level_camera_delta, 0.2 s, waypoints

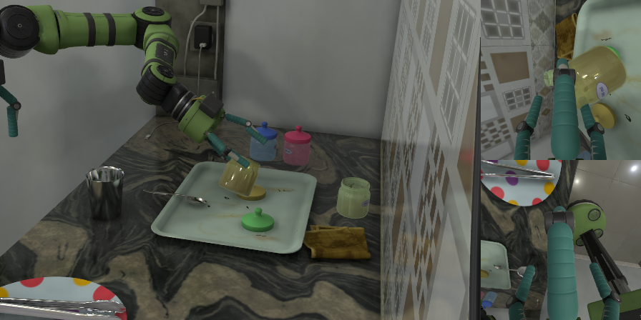R -384 352 873, 0 100 0, -84 0 -55, 102. L 40 457 1124, 82 52 -23, -57 71 -40, 68. Camera 594, 2 38 92, 100 -5 0

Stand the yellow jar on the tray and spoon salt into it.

R500500500 L483505495512512486485
